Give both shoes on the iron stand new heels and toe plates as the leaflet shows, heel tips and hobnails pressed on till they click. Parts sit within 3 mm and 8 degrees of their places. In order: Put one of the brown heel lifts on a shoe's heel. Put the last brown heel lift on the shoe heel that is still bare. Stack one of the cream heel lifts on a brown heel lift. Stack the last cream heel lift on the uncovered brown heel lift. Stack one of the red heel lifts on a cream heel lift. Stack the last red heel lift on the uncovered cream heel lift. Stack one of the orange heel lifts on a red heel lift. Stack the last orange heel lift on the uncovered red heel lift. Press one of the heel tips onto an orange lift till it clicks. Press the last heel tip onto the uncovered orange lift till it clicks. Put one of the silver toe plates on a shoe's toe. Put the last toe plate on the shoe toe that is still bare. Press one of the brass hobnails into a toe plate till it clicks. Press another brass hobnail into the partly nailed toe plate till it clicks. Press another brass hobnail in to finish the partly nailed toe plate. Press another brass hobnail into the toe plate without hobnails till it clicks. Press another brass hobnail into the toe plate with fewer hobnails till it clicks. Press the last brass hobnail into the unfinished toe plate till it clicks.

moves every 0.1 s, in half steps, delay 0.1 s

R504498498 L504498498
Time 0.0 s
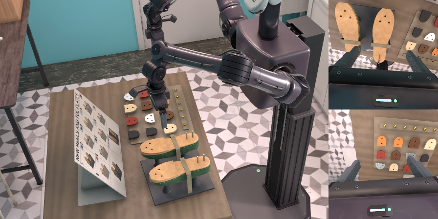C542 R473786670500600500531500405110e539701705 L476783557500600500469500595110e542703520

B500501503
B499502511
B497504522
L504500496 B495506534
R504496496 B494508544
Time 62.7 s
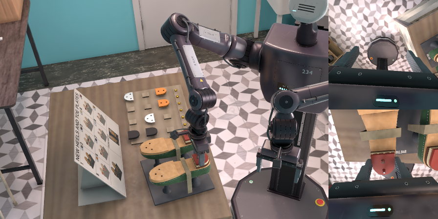C542 R511817530500600500473500596052e498710596 L572783479500600500410500543110e644703502

hold
hold
hold
hold
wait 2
R504486500
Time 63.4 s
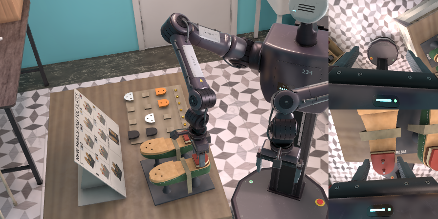C542 R511817531500600500473500596063e498710596 L572783479500600500410500543110e644703502

R504470504
R499448516
R492434534
R482442563500502500500
R474460586
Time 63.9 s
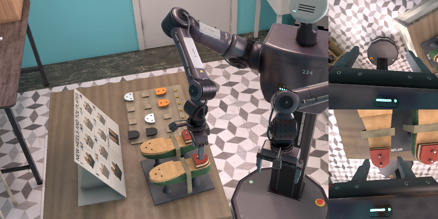C542 R510806534500600499473501596063e499707603 L572783479500600500410500543110e644703502

R471478596502502502500e504514594
R471490598502504502500e522498590
R471496598e538486589
R469502600502504500500e540494587
R469510602e542502583
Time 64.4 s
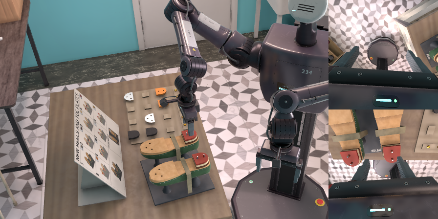C542 R502801559500600499476501597063e503709631 L572783480500600500410500543110e644703502

R467516604502502500500e551496574
R467520602502504502500e552498566
R467526598e548498553
R469532596502502500500
R469536594502504500500
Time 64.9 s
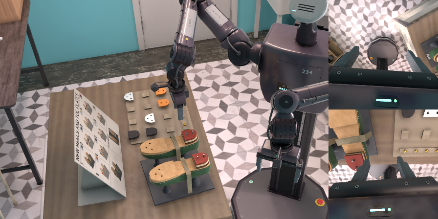C542 R493806586500600499479501598063e518709652 L572783480500600500410500543110e644703502

R470542592
R470548590500502500500
R470552588500504502500
R472554586
R474554584500502500500
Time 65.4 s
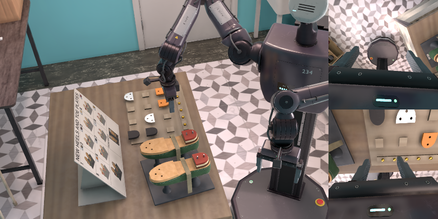C542 R484819612500600500481500598063e526707658 L572783479500600500410500543110e644704502

R476554585500502500500
R476552587500504502500
R476548589e482510495
R478542585502502500500
R483534577502504500500
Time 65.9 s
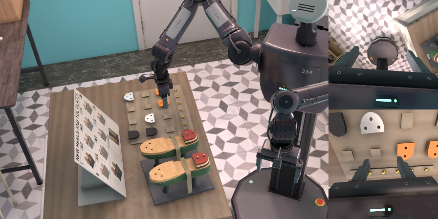C542 R476834635500600499484501599063e524710658 L572783479500600500410500543110e644703502

R488524557
R494512536
R499504516
hold
hold
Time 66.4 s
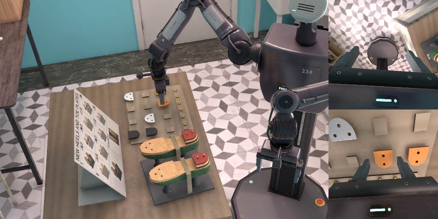C542 R473840649500600500486500599063e521712658 L572783479500600500410500543110e644703502

hold
hold
hold
R502506502
R502516502
R502522500
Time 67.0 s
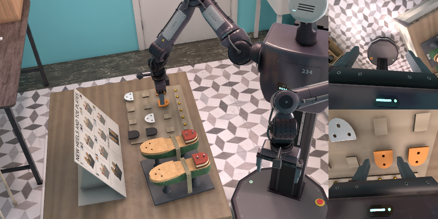C542 R473841649500600500486500599063e521713658 L572783479500600500410500543110e644703502

R502524500
R502522502
R502516502
hold
hold
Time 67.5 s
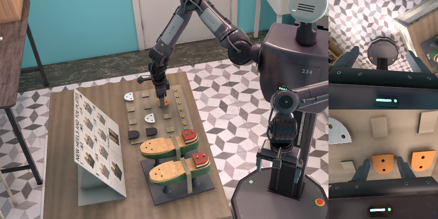C542 R473847649500600500486500599063e517716658 L572783479500600500410500543110e644703502

R504498502500498502474
hold
R502498502500500500500
hold
hold
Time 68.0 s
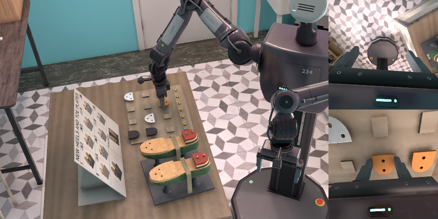C542 R473848649500600500485500599049e518716658 L572783479500600500410500543110e644703502

hold
hold
hold
R502486500
R504470496
R511452481500498500500
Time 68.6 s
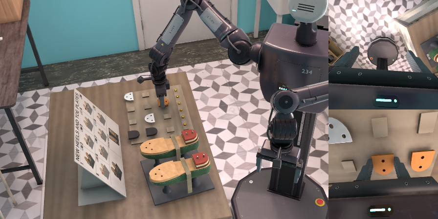C542 R473846649500600500485500599048e518716658 L572783479500600500410500543110e644703502

R519438463
R526434442498496500500e534468500
R531436424498494500500e530474500
R536442414500496500500
R538448412500496498500
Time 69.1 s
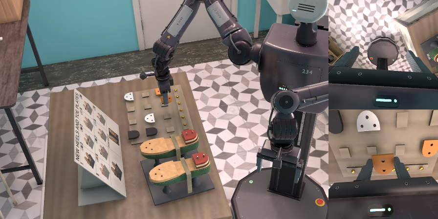C542 R478829634499600500482500598048e527707658 L573783479500600500410500543110e644704502

R538452410500496498500
R538456408500496500500e498500498
R538458408498494500500e488514503
R541458407e476516498
R541460407500496500500
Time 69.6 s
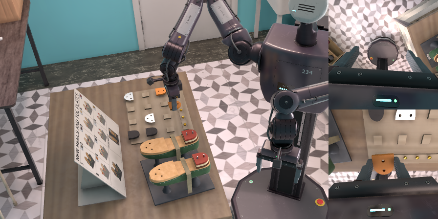C542 R488817608500600500477500597048e529705657 L572783479500600500410500543110e644704502

R539464406500494500500
R536468410
R536472420498496498500
R526480442
R516488465500498500500
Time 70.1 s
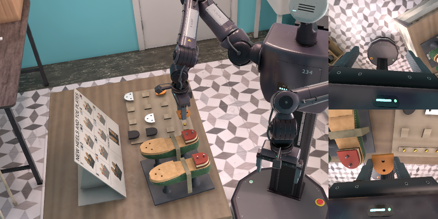C542 R498808584500600500473500596048e517709652 L572783479500600500410500543110e644703502

R509492485
hold
hold
hold
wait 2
R502500502
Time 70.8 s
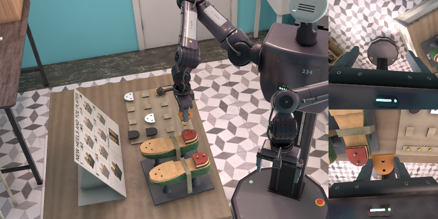C542 R499807581500600500473500596048e514710649 L572783479500600500410500543110e644703502

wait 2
R502498500
hold
R502498500
R505498490
R507500478
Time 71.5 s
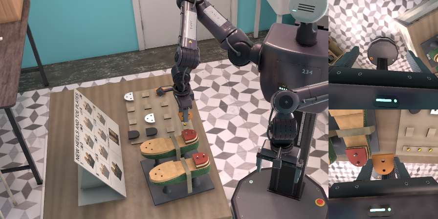C542 R499807581500600500473500596048e513710649 L572783479500600500410500543110e644703502

R509502461
R510502447
R510502443e460510445
R510502447e474490442
R511504463e483490455
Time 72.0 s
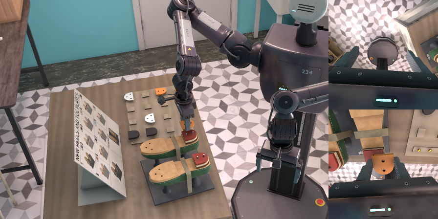C542 R500808568500600500473500596048e504714639 L572783479500600500410500543110e644704502

R509506479
R505508488
R502512496
R502514500
R502512502
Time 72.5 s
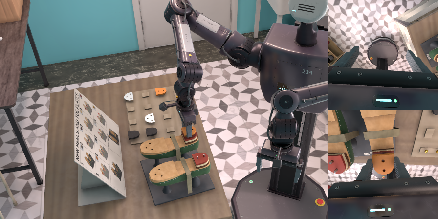C542 R501811563500600500473500596048e501713632 L572783479500600500410500543110e644703502

R502512502
R502514502
hold
hold
R502498500
